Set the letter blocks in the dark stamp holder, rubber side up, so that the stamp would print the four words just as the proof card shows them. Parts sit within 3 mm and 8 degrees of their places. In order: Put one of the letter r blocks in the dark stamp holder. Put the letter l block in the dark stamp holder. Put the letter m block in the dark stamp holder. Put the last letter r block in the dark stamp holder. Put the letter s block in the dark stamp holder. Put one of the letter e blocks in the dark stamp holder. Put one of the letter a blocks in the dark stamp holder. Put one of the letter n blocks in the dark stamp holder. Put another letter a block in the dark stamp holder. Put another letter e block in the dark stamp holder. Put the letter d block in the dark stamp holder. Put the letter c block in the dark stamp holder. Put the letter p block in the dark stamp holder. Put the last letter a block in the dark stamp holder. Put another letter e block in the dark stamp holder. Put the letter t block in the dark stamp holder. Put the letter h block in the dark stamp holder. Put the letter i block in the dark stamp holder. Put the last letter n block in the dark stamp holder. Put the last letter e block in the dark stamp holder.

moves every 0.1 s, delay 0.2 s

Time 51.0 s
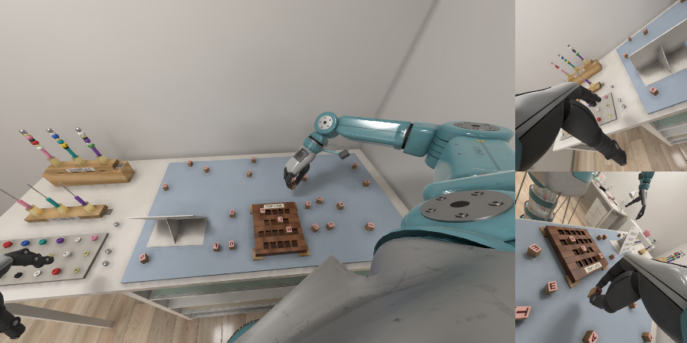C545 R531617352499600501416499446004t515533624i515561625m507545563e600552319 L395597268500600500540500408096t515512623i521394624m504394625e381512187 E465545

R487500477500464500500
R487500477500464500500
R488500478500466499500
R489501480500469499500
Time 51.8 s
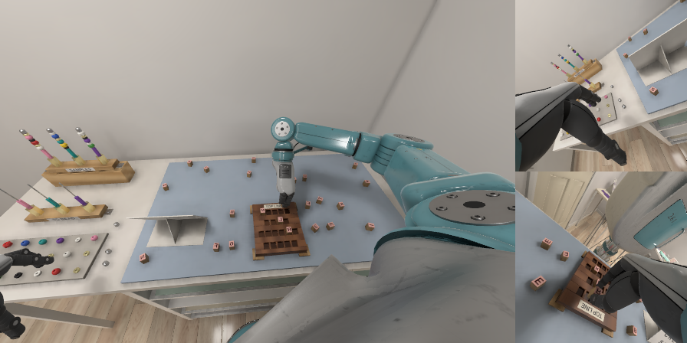C545 R521616333499600500499500400004t515533624i515561625m507545563e582565328 L395597268500600500540500408096t515512623i521394624m504394625e381512187 E465545

R499504498
R500503499
R500502500500500500500
hold
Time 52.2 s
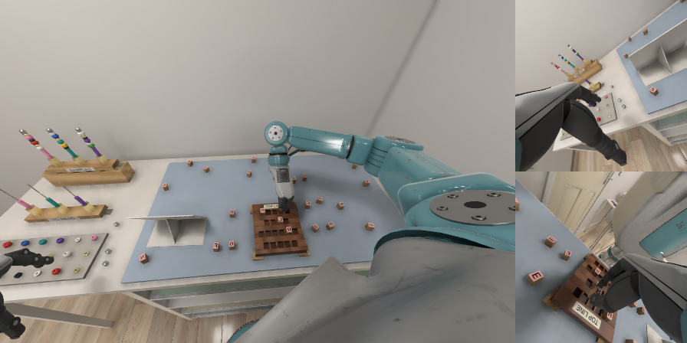C545 R520618331499600499509499400004t515533624i515561625m507545563e578566329 L395597268500600500540500408096t515512623i521394624m504394625e381512187 E465545

hold
hold
R500504502500500499500
R500508503499500498500
R500509502
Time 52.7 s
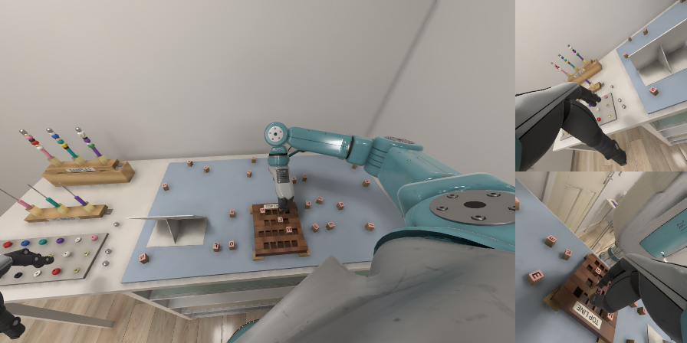C545 R520618331499600499509499400004t515533624i515561625m507545563e578567329 L395597268500600500540500408096t515512623i521394624m504394625e381512187 E465545

R500509501
R500508500
R500507500
R500507500e499499501
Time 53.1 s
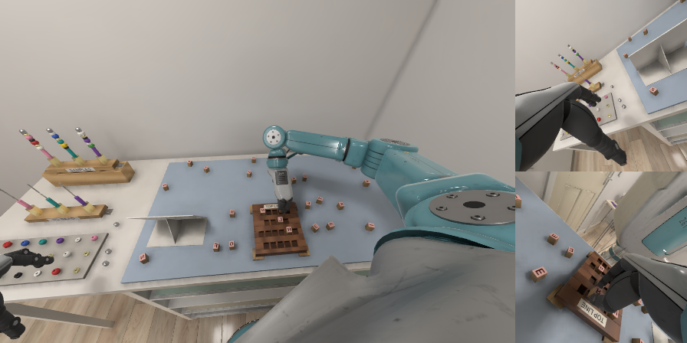C545 R520622332501600498509498400004t515533624i515561625m507545563e577568329 L395597268500600500540500408096t515512623i521394624m504394625e381512187 E465545

R500506500
R500503500
hold
hold
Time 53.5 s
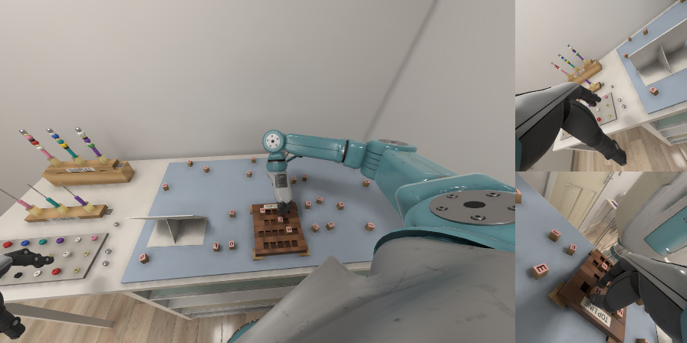C545 R520625332501600498509498400004t515533624i515561625m507545563e576568329 L395597268500600500540500408096t515512623i521394624m504394625e381512187 E465545

hold
R500500500t501507498i501492498
Rt501500500i500499500
Rt500499500i500501500
Rt500498500i500501500
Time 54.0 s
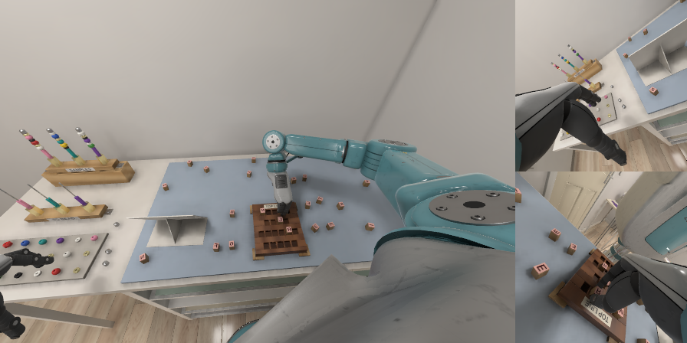C545 R520625332501600498509498400005t515533624i515561625m507545563e576568329 L395597268500600500540500408096t515512623i521394624m504394625e381512187 E465545

Rt500498500i500502500
Rt500498500i500502500
hold
Rt500498500m500499504
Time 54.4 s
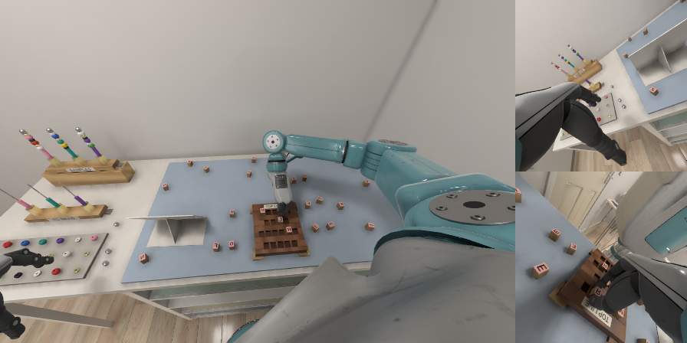C545 R520625332501600498509498400009t515530624i515564626m507545563e576569329 L395597268500600500540500408096t515512623i521394624m504394625e381512187 E465545

Ri500501500
Rm500498505
R500496500m500500506
R500489500
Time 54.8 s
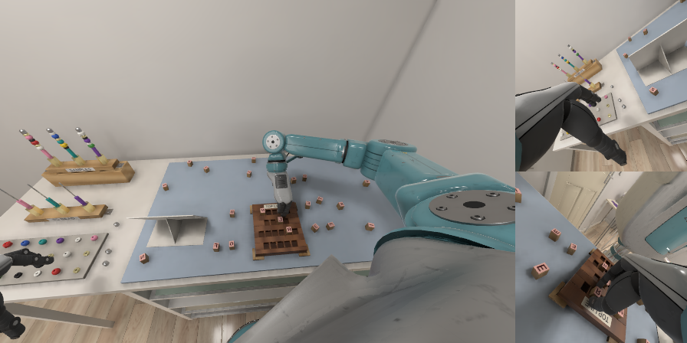C545 R520625332501600498509498400011t515529624i515565626m507543567e576569329 L395597268500600500540500408096t515512623i521394624m504394625e381512187 E465545

R498481502500503499500m499501504
R494474504500509499500
R489478508500517498500m500500502
R484489512499525497500
